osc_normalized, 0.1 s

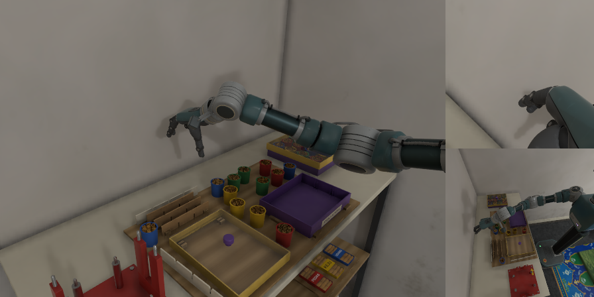R 796 -56 1034, 31 -9 -95, 94 16 29, 96, tips 15 -12 123, 24 105 124, 6 106 125, -10 40 67, -21 39 59. Base. Camera 138 457 1412, 64 -64 -43, -70 -71 2

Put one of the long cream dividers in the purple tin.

[-0.037, -0.011, -0.049, 0.046, 0.080, -0.050, -1.00, 0.000, 0.000, 0.000, 0.000, 0.000, 0.000, 0.000, 0.000, 0.000, 0.000, 0.000, 0.000, 0.000, 0.000, 0.000, 0.000, 0.000, 0.000]
